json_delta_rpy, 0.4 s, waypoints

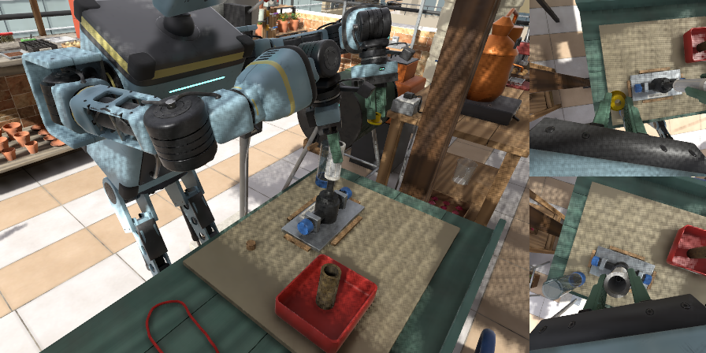R 498 102 206, 28 17 -94, 52 -85 0, 35. L 496 287 246, 31 -11 -95, -34 -94 0, 23. Base. Camera 806 -527 566, -53 65 -53, 76 65 4

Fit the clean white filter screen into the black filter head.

{"right": {"position": {"x": 0.0, "y": 0.3, "z": -49.1}, "grip": 0.29}, "left": {"position": {"x": -0.1, "y": 0.1, "z": 0.2}, "grip": 0.01}}
